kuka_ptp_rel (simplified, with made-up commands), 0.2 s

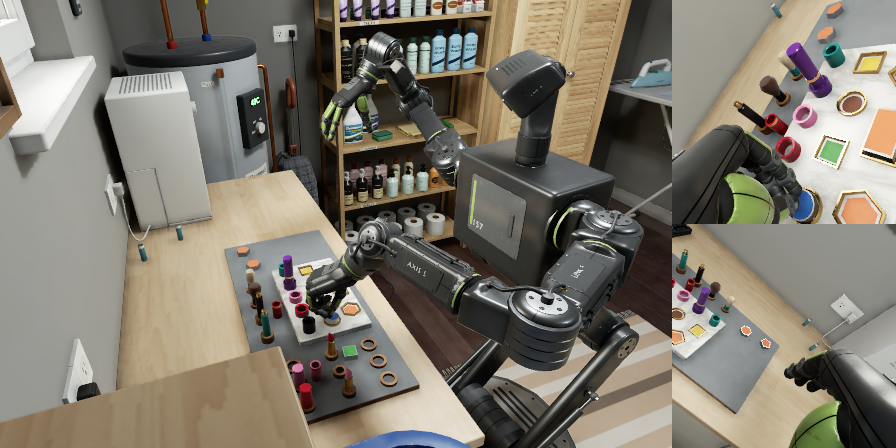R joints 52 108 4 120 114 -97 29, 288 -381 295, 0 -1 -100, 100 0 0, 96, tips 15 -12 123, 21 106 124, 4 106 125, -13 107 122, -28 104 102. L joints 94 27 -89 103 68 -62 43, 518 -19 56, 2 -1 -100, -77 64 -2, 0, tips 15 -43 124, 23 -51 124, 6 -51 124, -9 -40 65, -21 -39 59. Torso joints 343. Camera 786 659 674, -34 -80 -49, -91 41 -3

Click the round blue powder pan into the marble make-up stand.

R: PTP_REL {A1 -0.65, A2 0.05, A3 0.17, A4 -0.18, A5 -0.13, A6 0.30, A7 -0.12}
L: PTP_REL {A1 -1.17, A2 -0.09, A3 -0.47, A4 -0.34, A5 -1.16, A6 0.74, A7 0.04}
L: SET_thumb({thumb_x -0.4, thumb_y 2.6, thumb_z 1.9})
L: SET_index({index_x 0.2, index_y -1.1, index_z 1.5})
L: SET_middle({middle_x 0.1, middle_y -1.2, middle_z 1.7})
L: SET_ring({ring_x 0.0, ring_y 0.0, ring_z -1.0})
L: SET_little({little_x 1.0, little_y 0.0, little_z -1.0})
